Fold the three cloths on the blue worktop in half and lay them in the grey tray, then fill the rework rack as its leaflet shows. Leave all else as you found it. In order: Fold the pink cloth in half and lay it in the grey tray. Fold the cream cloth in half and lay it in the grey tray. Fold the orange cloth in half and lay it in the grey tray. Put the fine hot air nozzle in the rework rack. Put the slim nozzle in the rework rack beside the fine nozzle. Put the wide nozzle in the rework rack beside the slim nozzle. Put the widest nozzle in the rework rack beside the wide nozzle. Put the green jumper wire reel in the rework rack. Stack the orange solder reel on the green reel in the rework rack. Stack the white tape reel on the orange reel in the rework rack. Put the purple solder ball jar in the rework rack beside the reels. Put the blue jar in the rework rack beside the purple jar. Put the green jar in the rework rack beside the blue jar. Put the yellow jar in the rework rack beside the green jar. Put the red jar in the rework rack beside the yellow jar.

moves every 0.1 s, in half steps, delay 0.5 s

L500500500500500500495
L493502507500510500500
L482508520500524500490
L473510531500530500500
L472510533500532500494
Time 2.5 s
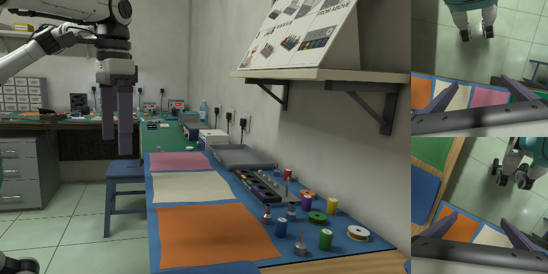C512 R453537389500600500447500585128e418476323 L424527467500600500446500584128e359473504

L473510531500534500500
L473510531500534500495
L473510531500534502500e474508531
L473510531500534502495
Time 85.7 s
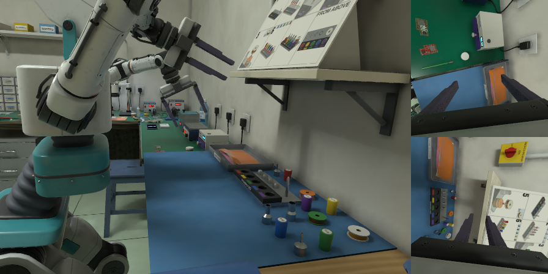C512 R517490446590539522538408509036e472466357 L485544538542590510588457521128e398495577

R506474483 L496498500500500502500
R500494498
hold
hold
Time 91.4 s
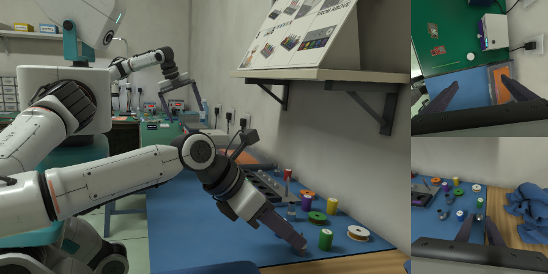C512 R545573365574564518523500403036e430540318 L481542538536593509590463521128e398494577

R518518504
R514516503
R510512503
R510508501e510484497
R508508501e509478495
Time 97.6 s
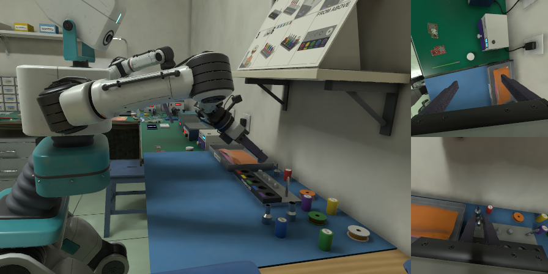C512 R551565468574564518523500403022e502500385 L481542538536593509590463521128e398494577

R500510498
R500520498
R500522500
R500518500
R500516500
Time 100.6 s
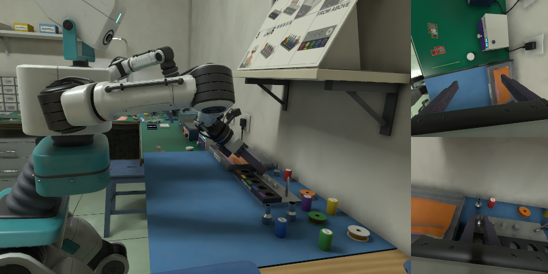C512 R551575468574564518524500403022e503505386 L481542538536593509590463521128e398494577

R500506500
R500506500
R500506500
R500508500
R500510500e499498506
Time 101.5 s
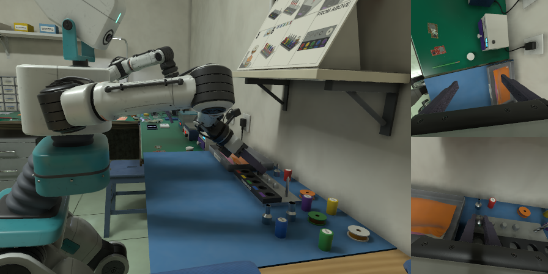C512 R551575468575564518524500403022e503506386 L481542538537593509590462521128e398494577

R500510500
R500506500
R500502500
R500498500
hold
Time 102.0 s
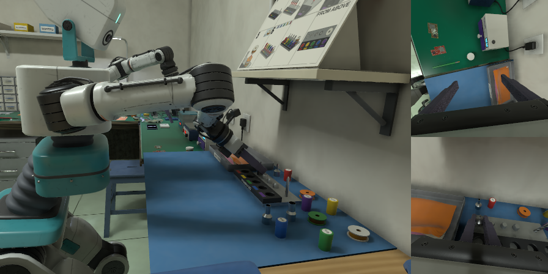C512 R551575468575564518523500403022e503505386 L481542538537593509590462521128e398494577

hold
R500498500
hold
R500500500500500500510
hold
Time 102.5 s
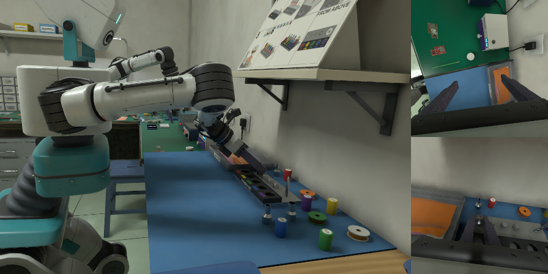C512 R551575468574564518524500403022e503505386 L481542538536593509590463521128e398494577

hold
hold
hold
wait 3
R500486500
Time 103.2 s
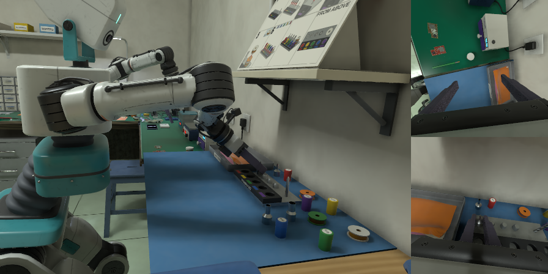C512 R551575468574564518524500403031e503505386 L481542538536593509590463521128e398494577

R502472502
R504470502
R508476503
R513484505
R519488510
R525492515
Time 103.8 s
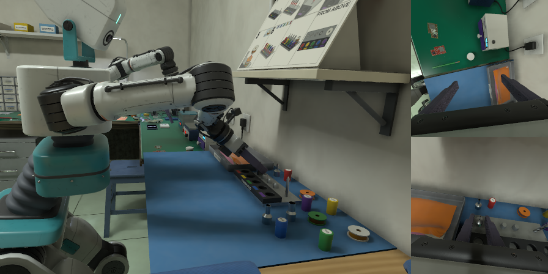C512 R551573468574564518524500403032e502503385 L481542538536593509590463521128e398494577

R529498515e500494518
R529510513e502502518
R529518511
R527528509
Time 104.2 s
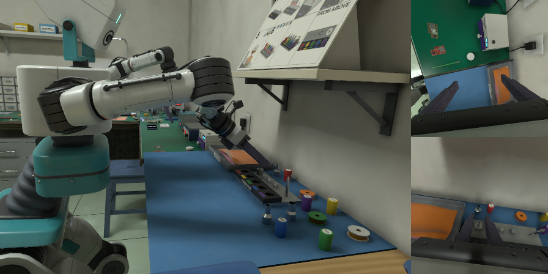C512 R554568469574564518524500403032e502502386 L481542538536593509590463521128e398494577

R523532507
R519528506
R516522504
R514516503
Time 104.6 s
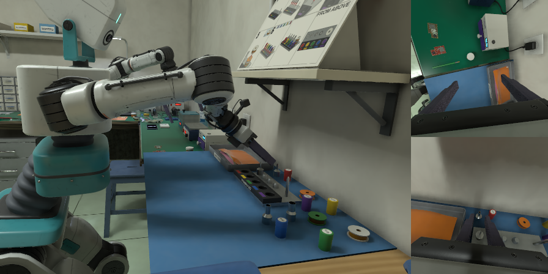C512 R560569472574565518523500403032e503503389 L481542538536593509590463521128e398494577

R512514503
R510510503
R506508501
R502506500
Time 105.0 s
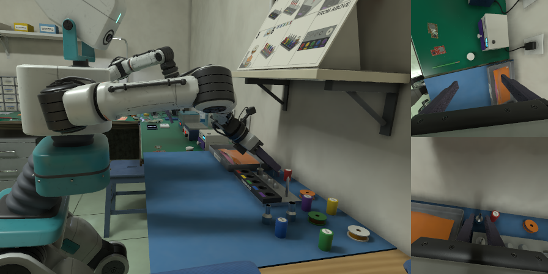C512 R565575474574564518523500403032e503507392 L481542538536593509590463521128e398494577

hold
hold
hold
R500498500500500500494
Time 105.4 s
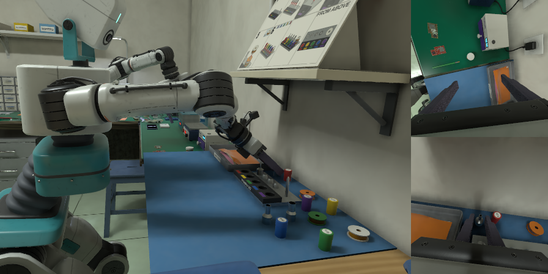C512 R567578474574564518524500403032e504509393 L481542538536593509590463521128e398494577

hold
hold
hold
hold
R500500500500500500494
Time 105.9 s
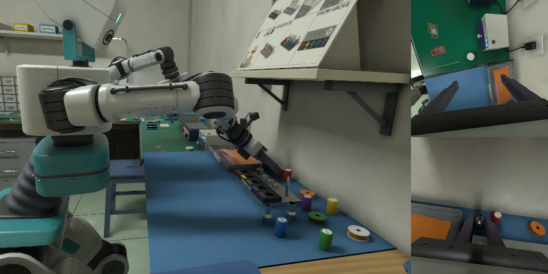C512 R567578474574564518524500403032e504509393 L481542538536593509590463521128e398494577

hold
R500502500500500500494
hold
R500500500500500500494
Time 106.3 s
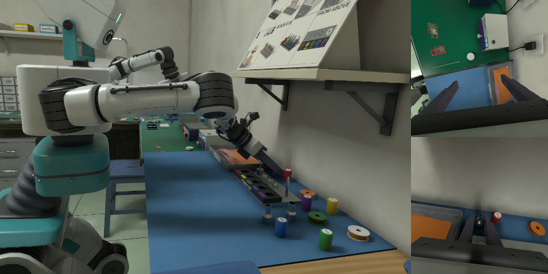C512 R567578474574564518524500403026e504509393 L481542538536593509590463521128e398494577

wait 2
R500486500
R498470500
R496462500
R496466498e496478496
R491468487e496476485
R487466472e495478471
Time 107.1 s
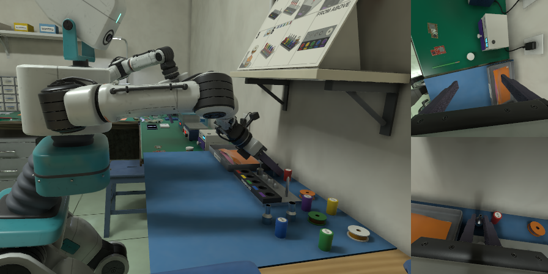C512 R567578474574564518524500403022e504508393 L481542538536593509590463521128e398494577

R482472462e494482461
R478480459e493484457
R474490463
R471498469
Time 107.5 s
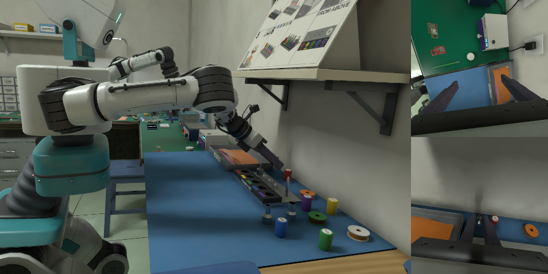C512 R566570474574564518524500403022e503504390 L481542538536593509590463521128e398494577

R469504473
R468504476
R474506483
R481508488
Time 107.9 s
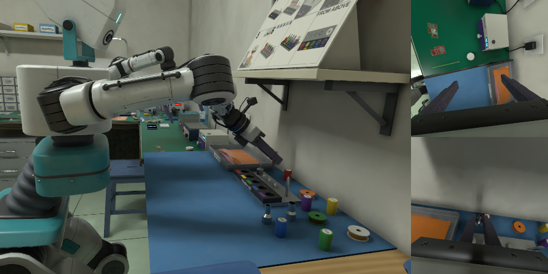C512 R562564466575564518524500403022e501500381 L481542538536593508590463521128e398494577

R491512493
R498516498
R500520502e503506510
R500522502e503506510
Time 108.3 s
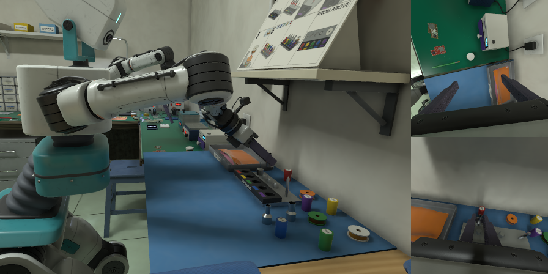C512 R555565460575564518524500403022e500501376 L481542538536593509590463521128e398494577

R500520500e502504502
R500516498e502508502
R500514500e502508502
R500512500
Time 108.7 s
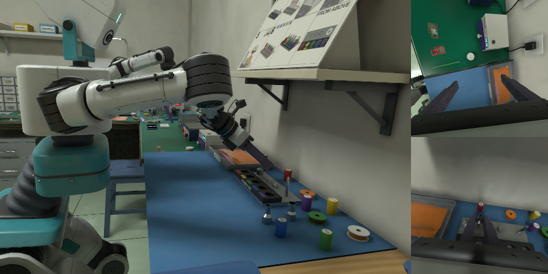C512 R553568459574564518524500403022e501502376 L481542538536593509590463521128e398494577

R500512500
R500510500
R500510500
R500508500
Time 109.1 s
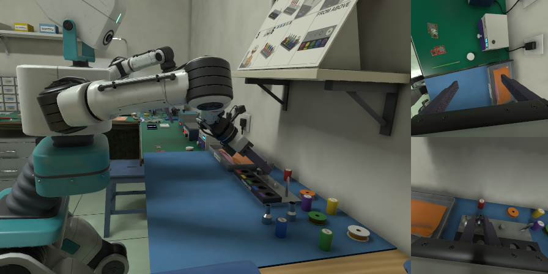C512 R553572459574564518523500403022e501503376 L481542538536593509590463521128e398494577

hold
hold
R500502500
R500500500500500500510
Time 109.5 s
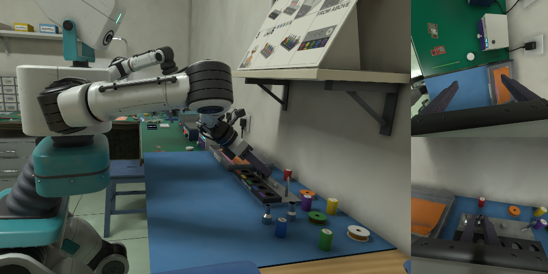C512 R553574459574564518524500403022e501505377 L481542538536593509590463521128e398494577

R500500500500500500505
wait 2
R498498500
R496494500
R492488497
R484482496
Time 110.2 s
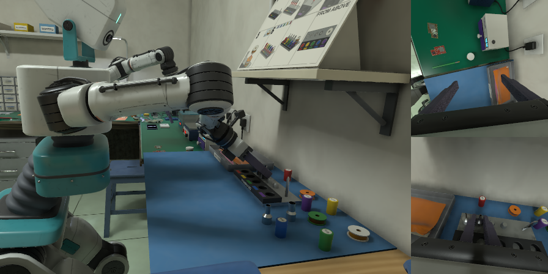C512 R553575459575564518524500403023e501505377 L481542538536593509590463521128e398494577

R476472495
R471462493
R469460493
R481476494
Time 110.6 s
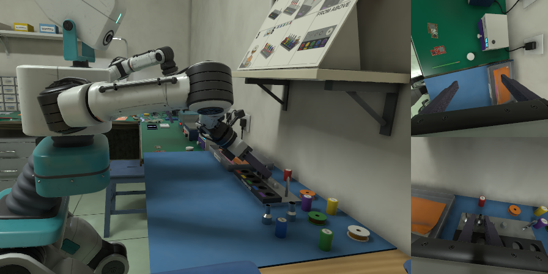C512 R553574459575564518524500403027e501504376 L481542538536593509590463521128e398494577

R494492497
hold
hold
R489488469e488486466
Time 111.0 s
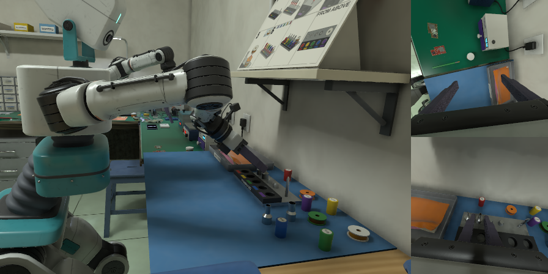C512 R547567458575564518524500403027e500501374 L481542538536593509590463521128e398494577

R477476435
R474474421
R476480421500502502507
R480486419
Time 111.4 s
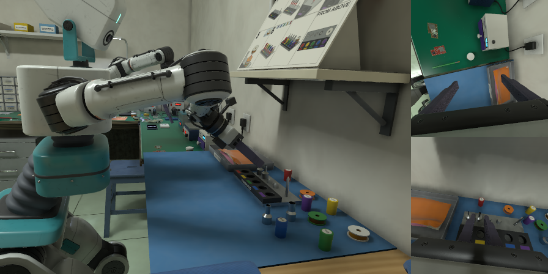C512 R546565457575564518524500403027e500500373 L481542538536593509590463521128e398494577

R483492418
R483498414e439526411
R486502408e425538408
R486510402e410558404
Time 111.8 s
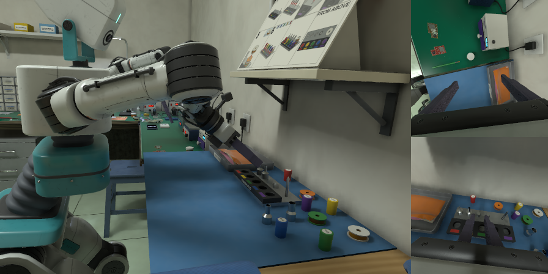C512 R540560442574564518523500403027e493499356 L481542538536593508590463521128e398494577

R487514398
R491516400
R491518411
R496520429
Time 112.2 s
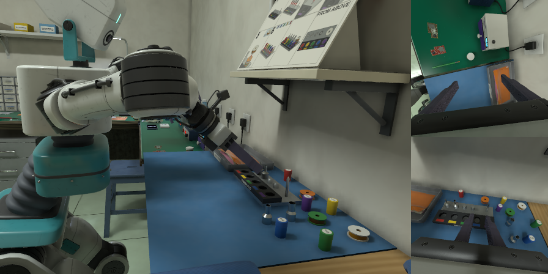C512 R537559423574564518523500403034e479506336 L481542539536593508590463521128e398494577

R500522448e434546481
R505530468e463526490
R514534485
R517536494500500500500
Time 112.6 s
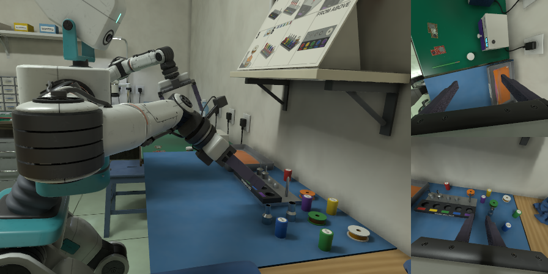C512 R534563401574565518523500403034e454522320 L481542538536593508590463521128e398494577

R518534498
R516530502
R514522501
R510518501e516484504
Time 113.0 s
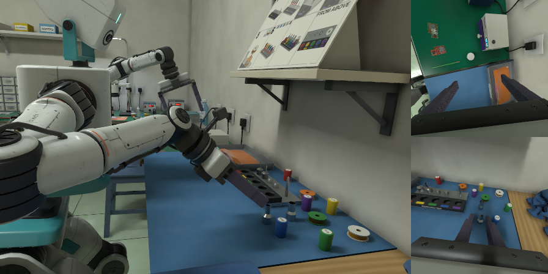C512 R535569394574565518523500403034e446527318 L481542538536593509590463521128e398494577

R510514503
R510512503
R510506503
hold
